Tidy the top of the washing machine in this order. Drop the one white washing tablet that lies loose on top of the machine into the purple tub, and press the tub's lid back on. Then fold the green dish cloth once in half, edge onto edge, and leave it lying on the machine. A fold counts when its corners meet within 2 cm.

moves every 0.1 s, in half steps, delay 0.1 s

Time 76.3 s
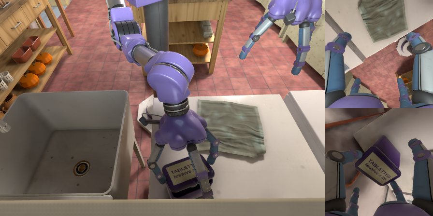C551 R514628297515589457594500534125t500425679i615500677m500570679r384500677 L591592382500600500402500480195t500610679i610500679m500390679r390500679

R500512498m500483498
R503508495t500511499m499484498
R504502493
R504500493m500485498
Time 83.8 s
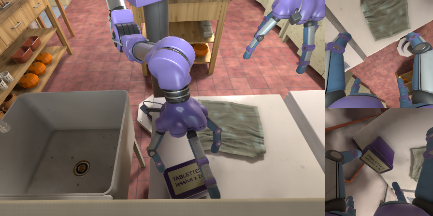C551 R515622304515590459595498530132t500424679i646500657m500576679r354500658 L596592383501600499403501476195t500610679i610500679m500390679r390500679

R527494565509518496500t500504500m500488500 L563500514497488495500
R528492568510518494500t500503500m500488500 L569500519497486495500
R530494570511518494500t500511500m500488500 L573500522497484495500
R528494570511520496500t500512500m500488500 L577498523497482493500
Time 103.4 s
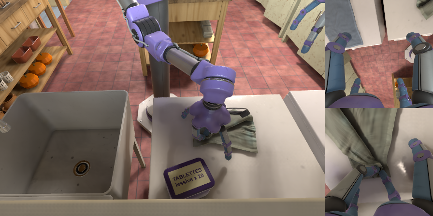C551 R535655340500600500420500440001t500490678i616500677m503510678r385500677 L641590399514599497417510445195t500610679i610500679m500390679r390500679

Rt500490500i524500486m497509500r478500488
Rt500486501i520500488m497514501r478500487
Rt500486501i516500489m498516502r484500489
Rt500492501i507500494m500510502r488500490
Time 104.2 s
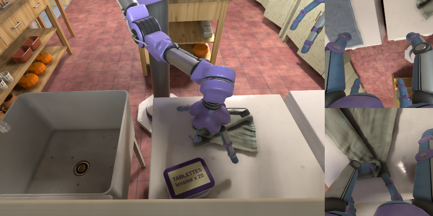C551 R535655340500600500420500440030t500475679i641500662m500525679r354500657 L641590399514599497417510445195t500610679i610500679m500390679r390500679

Ri505500496
hold
hold
hold
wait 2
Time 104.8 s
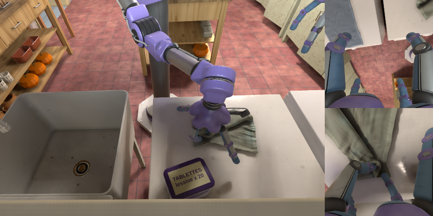C551 R535655340500600500420500440029t500476679i645500659m500525679r354500658 L641590399514599497417510445195t500610679i610500679m500390679r390500679

R495500497
R488500491
R481500486
R476500480
R472498479
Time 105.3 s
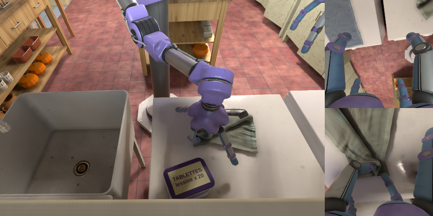C551 R533654338500600500420500440029t500476679i645500659m500525679r354500658 L641590399514599497417510445195t500610679i610500679m500390679r390500679

R472496479
R475486482t500488500m500512500
R483472486t500484500m500516500
R493458494
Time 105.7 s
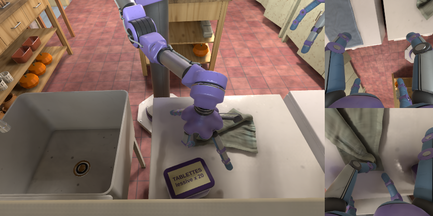C551 R528653334500600500420500440033t500474679i645500659m500526679r354500658 L641590399514599497417510445195t500610679i610500679m500390679r390500679

R502448500
R513450507500494500500
R531462519500484500500
R548482531502476500500
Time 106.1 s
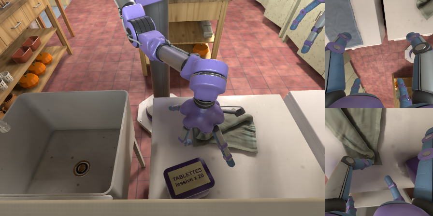C551 R528644334500600499421500438061t500460679i645500659m500540679r354500658 L641590399514599497417510445195t500610679i610500679m500390679r390500679

R565496541502468500500
R572502546500464500500
R577506550500462500500
R576506547500462500500
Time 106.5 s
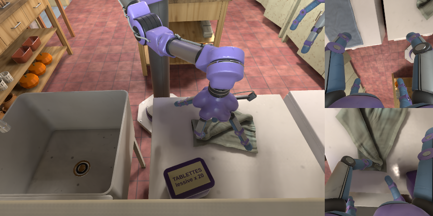C551 R540641342500600500436500423061t500460679i645500659m500540679r354500658 L641590399514599497417510445195t500610679i610500679m500390679r390500679

R574504545500464500500
R574502547500464500500
R574502547500464500500
R572504545500464500500
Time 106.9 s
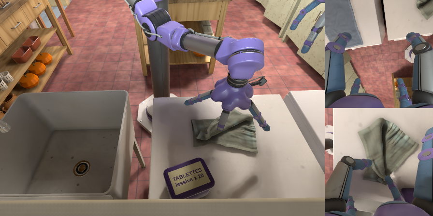C551 R555642352500600500459500409061t500460679i645500659m500540679r354500658 L641590399514599497417510445195t500610679i610500679m500390679r390500679

R568504544500466500500
R559504538500472500500
R543502528500480498500
R523502515500488498500
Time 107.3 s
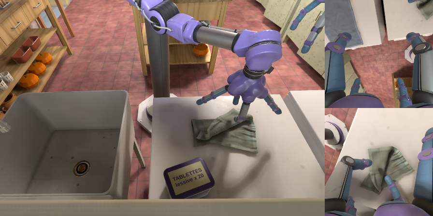C551 R570643361499600500483500402061t500460679i645500659m500540679r354500658 L641590399514599497417510445195t500610679i610500679m500390679r390500679

R509500504
hold
R500500500500500500500
hold
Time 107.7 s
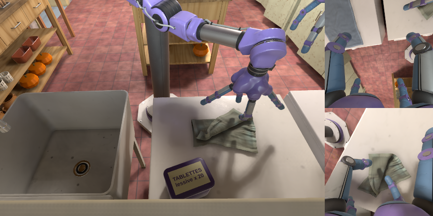C551 R573643363500600500488500401061t500460679i645500659m500540679r354500658 L641590399514599497417510445195t500610679i610500679m500390679r390500679

Ri501500499m500499500
R498502502500506500500t500504499m500493498r501500501
R495504503500514500500t500503500m500497500r500500499
R493508505500524500500t500505498i501500499m500492497r501500501
R491510504500532500500t500499500i502500498m500501500r499500499
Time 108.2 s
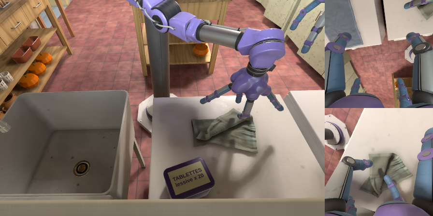C551 R572644363500600500481500402054t500463678i644500660m500537678r356500659 L641590399514599497417510445195t500610679i610500679m500390679r390500679

R490514506500538500500t500500501i503500497m500501501r496500497
R490512506500538500500r497500498
R490514508500538500500t500500501
R490512508500538500500
